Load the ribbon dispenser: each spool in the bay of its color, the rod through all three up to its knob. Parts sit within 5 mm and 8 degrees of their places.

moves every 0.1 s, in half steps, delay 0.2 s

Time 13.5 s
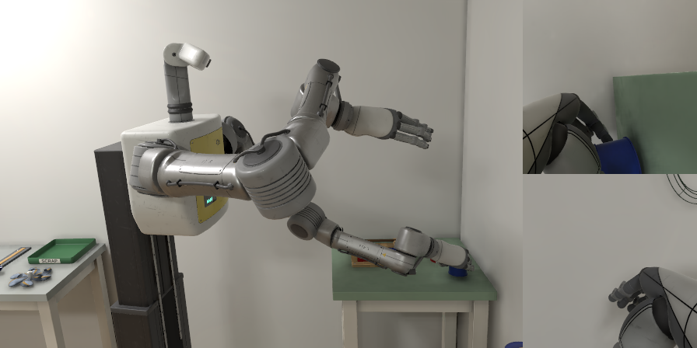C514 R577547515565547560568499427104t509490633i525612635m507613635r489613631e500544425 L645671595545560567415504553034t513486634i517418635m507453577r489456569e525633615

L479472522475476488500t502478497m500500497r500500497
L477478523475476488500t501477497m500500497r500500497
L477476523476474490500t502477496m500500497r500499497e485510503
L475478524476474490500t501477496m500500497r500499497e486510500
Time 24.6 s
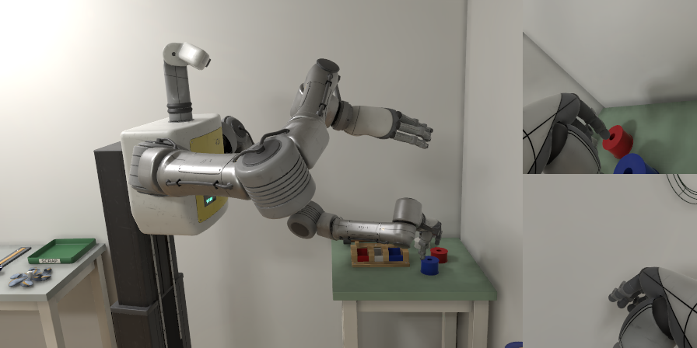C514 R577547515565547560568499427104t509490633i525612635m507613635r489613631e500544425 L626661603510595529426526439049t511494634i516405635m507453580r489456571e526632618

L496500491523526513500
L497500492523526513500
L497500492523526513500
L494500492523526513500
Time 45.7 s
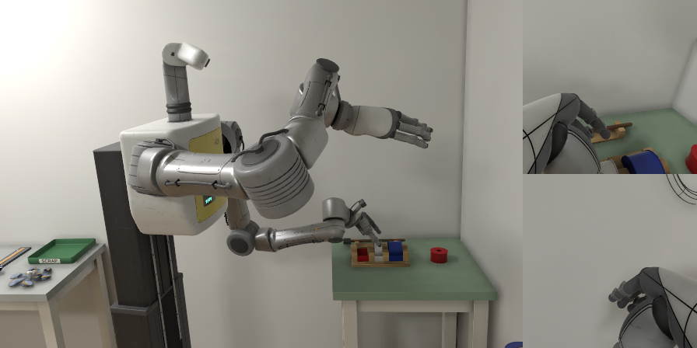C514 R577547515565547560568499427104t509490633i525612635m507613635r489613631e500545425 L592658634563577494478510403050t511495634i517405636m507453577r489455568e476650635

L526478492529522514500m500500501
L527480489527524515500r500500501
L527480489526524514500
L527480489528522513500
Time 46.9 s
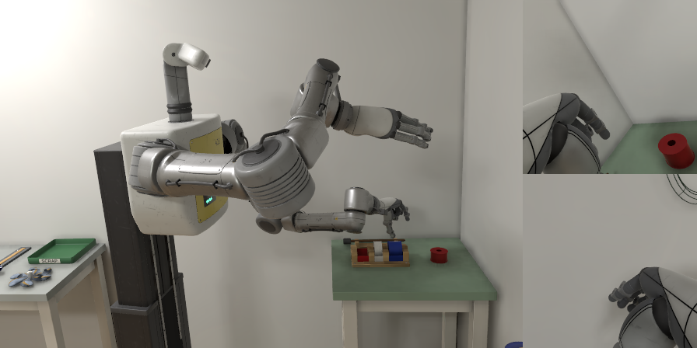C514 R577547515565547560568499427104t509490633i525612635m507613635r489613631e500545425 L610649628539589522428544447049t511494634i516404636m507453580r489456571e501637651

L527502489526522514500
L525502488526524514500
L524506489526524514500e533472514
L524508489526522514500e534472511
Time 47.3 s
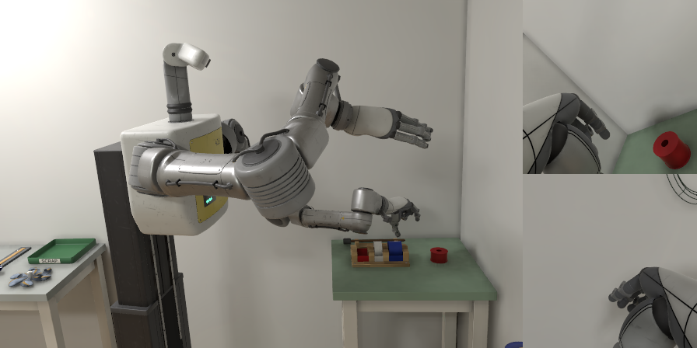C514 R577547515565547560568499427104t509490633i525612635m507613635r489613631e500545425 L616649626534587535416545469049t511494634i516404636m507453580r489456571e508632653

L525510490526522514500
L524512489526522514500
L525514488526522514500
L524520489526524514500
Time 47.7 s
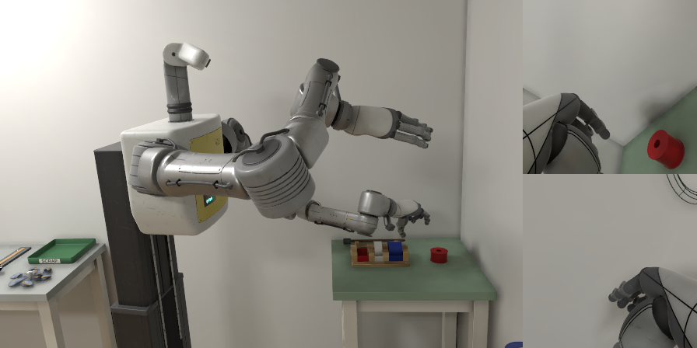C514 R577547515565547560568499427104t509490633i525612635m507613635r489613631e500544425 L622652625532582547409540493049t511494634i516404636m507453580r489456571e515627655

L524520489526524514500
L524520489526522514500
L524520489526522514500
L524520489528524513500
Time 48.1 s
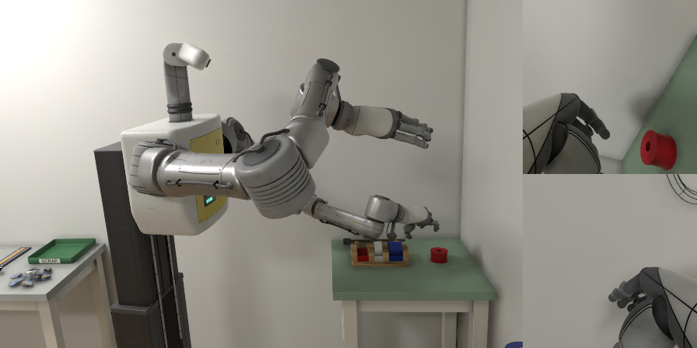C514 R577547515565547560568499427104t509490633i525612635m507613635r489613631e500544425 L628656623533575558406529516049t511494634i516404636m507453580r489456571e521623654

L522522490526524514500
L522520490526522514500
L523518492526520514500
L519516492522518512500
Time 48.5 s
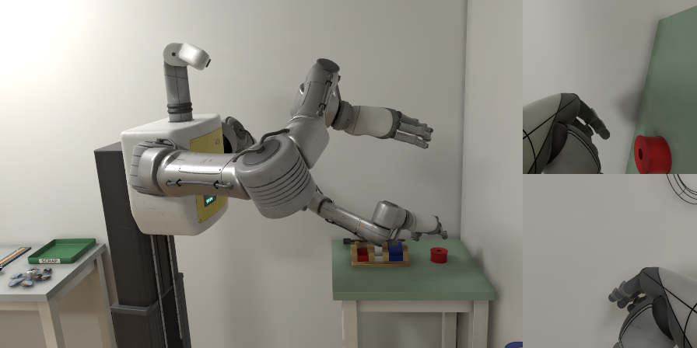C514 R577547515565547560568499427104t509490633i525612635m507613635r489613631e500544425 L634661621536565567408514536049t511494634i516404636m507453580r489456571e526620652

L514512493516514509500
L504506495508508504500
L499498498
hold
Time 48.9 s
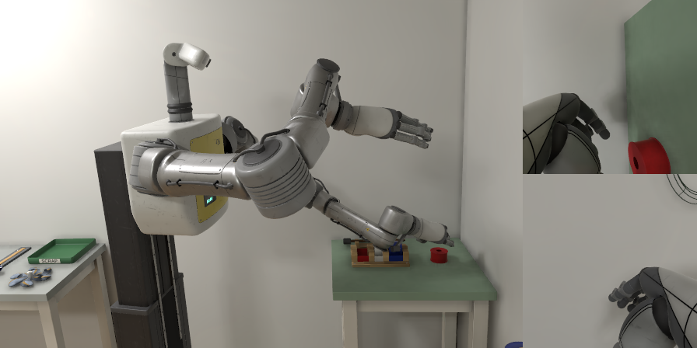C514 R577547515565547560568499427104t509490633i525612635m507613635r489613631e500544425 L638664620539557572412500548049t511494634i516404636m507453580r489456571e529618650

hold
hold
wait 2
L498496497
hold
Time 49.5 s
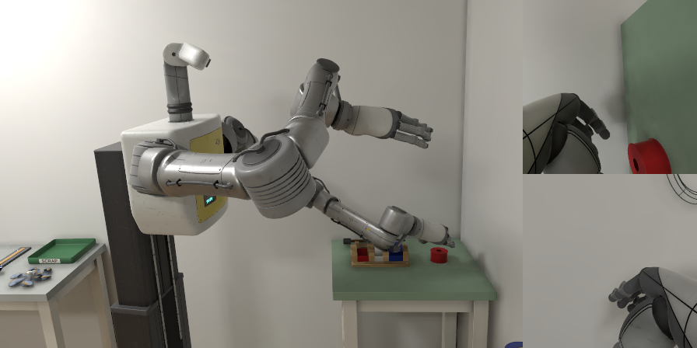C514 R577547515565547560568499427104t509490633i525612635m507613635r489613631e500544425 L638664620539557572412500548049t511494634i516404636m507453580r489456571e529618650

hold
L497498499
hold
L499508503t500498500i500502500
L504524509t500495500i500504500r500500499
L506536513t500499500i500499500r500501500
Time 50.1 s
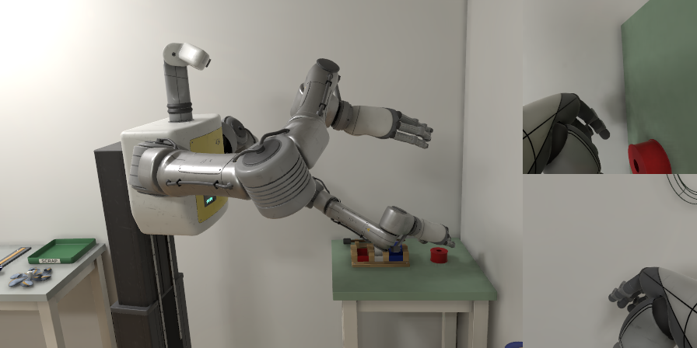C514 R577547515565547560568499427104t509490633i525612635m507613635r489613631e500544425 L638664619539557572412500548049t511494634i516404636m507453580r489456571e529618650

L507542514t500498500i500502500r500501500e504504485
L506542515t500496500i500504500r500500501
L506536515i500504500
L502528511i500504500
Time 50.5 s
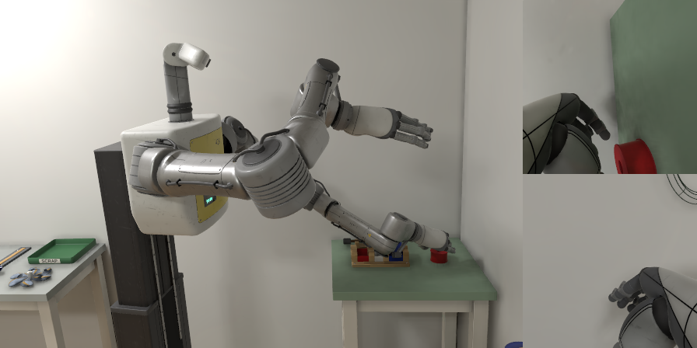C514 R577547515565547560568499427104t509490633i525612635m507613635r489613631e500544425 L640673622539557572412500548045t512491634i516407636m507453580r489457571e530619647

Lt500497500i500504500
L497500499i500504500
Li500505500r500500499
Lt500498500i500505500
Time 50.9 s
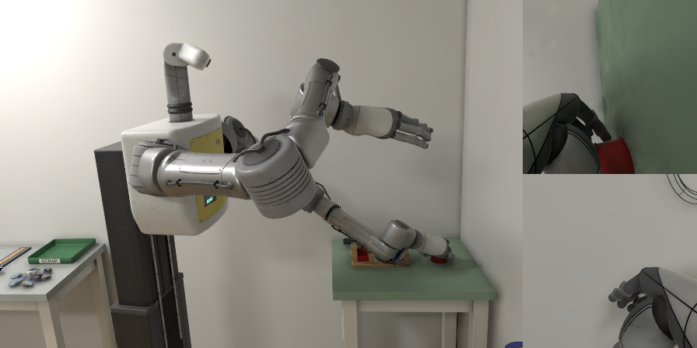C514 R577547515565547560568499427104t509490633i525612635m507613635r489613631e500544425 L641678624539557572412500548038t512487634i516413636m507453580r489457572e529620646

L499492498t499502500i500501500
L497476499496498498500t500493499i501508499m500500499r500500499
L492452503489492495500t501484498i502515497m500500496r500500497
L482440505484486491500t501478497i502520496r500500497
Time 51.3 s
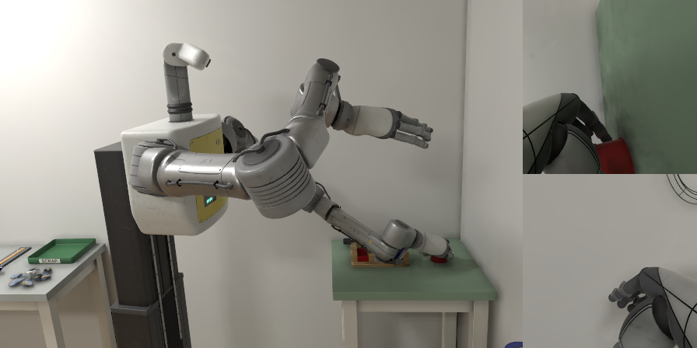C514 R577547515565547560568499427104t509490633i525612635m507613635r489613631e500544425 L641676624539558571412501548036t512487634i516416636m507453580r489457571e529620647

L472440505481480489500t501479497m500500497r500500497
L463448506475476488500t502477496i502521496m500500497r500500497
L461452507474474486500t502477496m500500497r500500497
L461454510474474486500t502477496m500500497r500500497
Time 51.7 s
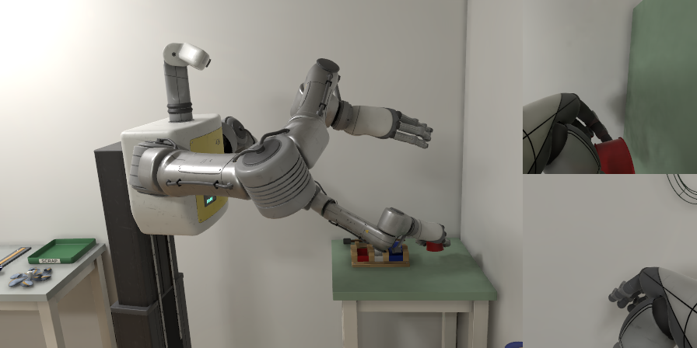C514 R577547515565547560569499427104t509490633i525612635m507613635r489613631e500544425 L636665625535566566407514535034t513485634i516417635m507453575r489457567e525620652

L461454510474474486500t502478497m500500497r500499497e479510512
L461454510475474485500t502478497m500500497r500499497e481510508
L460454508477474487500t502478497m500500497r500499497e481514503
L460456508475474488500t502478497m500499497r500499498e480516499
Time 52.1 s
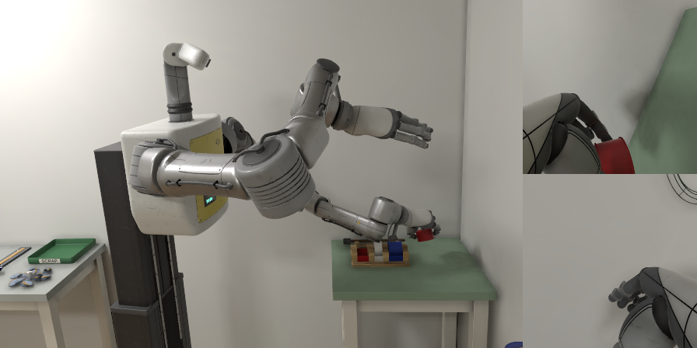C514 R577547515565547560569499427104t509490633i525612635m507613635r489613631e500544425 L627656627530575558405529513034t513485634i517417635m507453571r489456563e519623656

L460460508474474486500t502478496e479518497
L458464509474474486500t502478496r500498499e478520496
L460468508474474486500t502478496e479520490
L460472508475474488500t502478497
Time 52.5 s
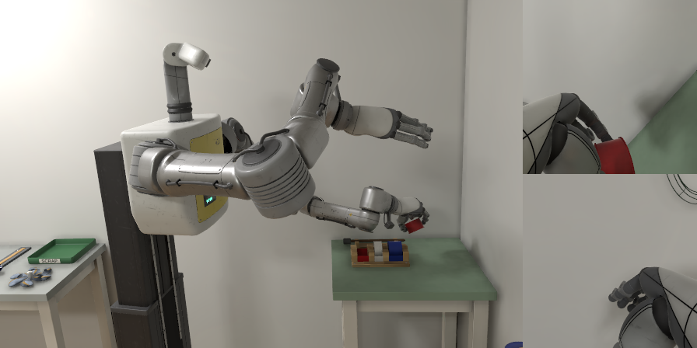C514 R577547515565547560569499427104t509490633i525612635m507613635r489613631e500545425 L619648628528583548408538489034t513485634i517417635m507452568r489454561e513626657

L460476508475474488500t502478497
L460482508474474486500t502478497
L459486511474474486500t502478496
L458490509477474487500t502478496
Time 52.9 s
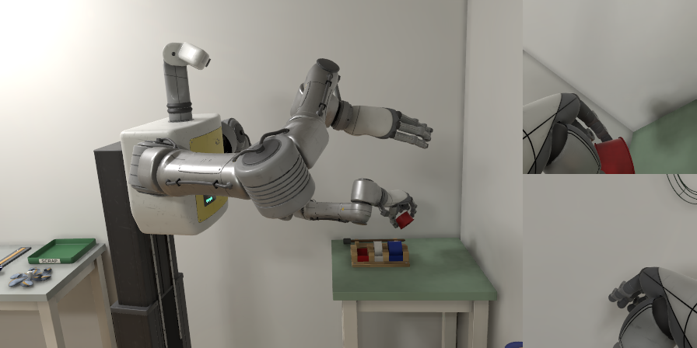C514 R577547515565547560569499427104t509490633i525612635m507613635r489613631e500544425 L611643630529589535416541464034t513485634i517417635m507452568r489453560e507631655

L460494508475474488500t502478496
L460498508474474486500t502478496e472524480
L460504508474474486500t502478496
L460506508475474488500t502478497
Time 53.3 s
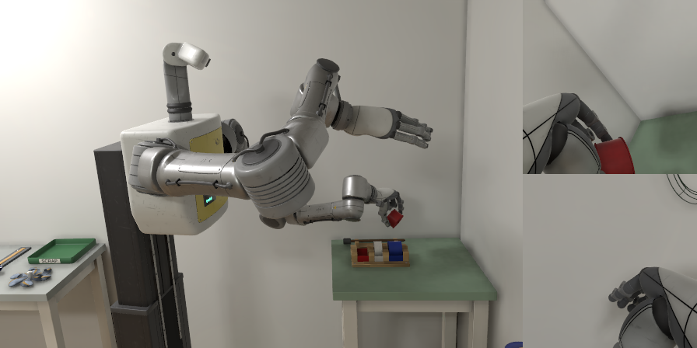C514 R577547515565547560568499427104t509490633i525612635m507613635r489613631e500544425 L602642631532592523430539441034t513485634i517417635m507452568r489453560e500637652

L460510508475476488500t502478497
L460516508477476487500t502478496
L460520508475474485500t502478496
L458522509474474486500t502478496e456524474
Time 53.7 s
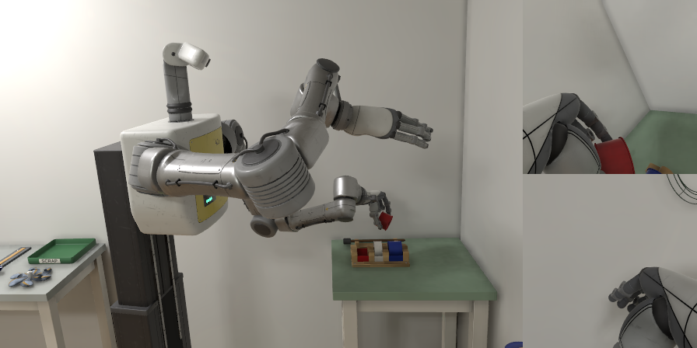C514 R577547515565547560568499427104t509490633i525612635m507613635r489613631e500544425 L594644633538592511446532422034t513485634i517417635m507452568r489453560e491643647

L458522509474476486500t502478496
L460522508474476486500t502478496
L460522508475476488500t502478497
L460522508475474488500t503478497
